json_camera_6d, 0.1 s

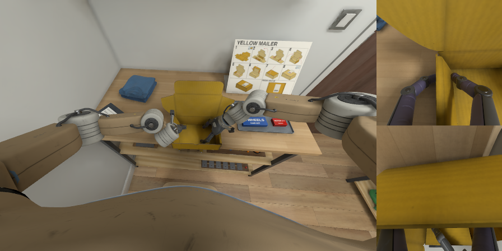R 81 42 664, -48 39 79, -20 82 -53, 68, tips 0 -42 146, 0 42 147. L -73 0 682, 2 -14 99, 100 3 -1, 24, tips 0 31 145, 0 -9 144. Base. Head 5 57. Camera 601, 0 -54 -84
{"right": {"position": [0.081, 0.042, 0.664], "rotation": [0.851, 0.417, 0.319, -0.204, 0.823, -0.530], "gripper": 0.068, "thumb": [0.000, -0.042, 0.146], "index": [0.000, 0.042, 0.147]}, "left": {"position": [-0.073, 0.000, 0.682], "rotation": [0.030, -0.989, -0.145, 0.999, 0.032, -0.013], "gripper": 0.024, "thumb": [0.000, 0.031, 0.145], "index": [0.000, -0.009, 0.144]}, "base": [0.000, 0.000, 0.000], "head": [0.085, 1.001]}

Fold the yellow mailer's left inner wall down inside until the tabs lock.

{"right": {"position": [0.082, 0.047, 0.671], "rotation": [0.857, 0.410, 0.311, -0.205, 0.826, -0.525], "gripper": 0.074, "thumb": [0.000, -0.046, 0.146], "index": [0.000, 0.044, 0.148]}, "left": {"position": [-0.072, -0.001, 0.680], "rotation": [0.029, -0.989, -0.143, 0.999, 0.032, -0.015], "gripper": 0.007, "thumb": [0.000, 0.020, 0.143], "index": [0.000, 0.005, 0.139]}, "base": [0.000, 0.000, 0.000], "head": [0.084, 1.001]}
